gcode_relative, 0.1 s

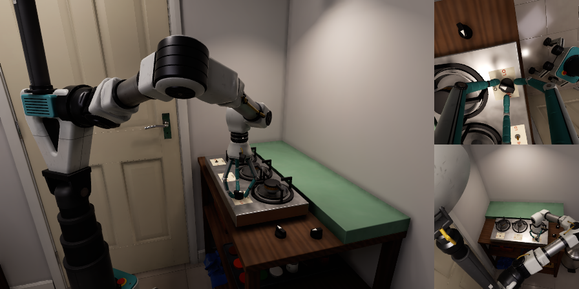R 227 -572 882, 0 1 -100, 11 99 1, 39, tips 0 -25 199, 22 13 200, -23 13 200. Base. Camera -526 -797 1335, 88 36 -32, 37 -93 -3

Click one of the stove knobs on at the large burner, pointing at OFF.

G91 G1 X0.4 Y-0.4 Z0.0 A-0.2 B-0.2 C-1.4 S45.2
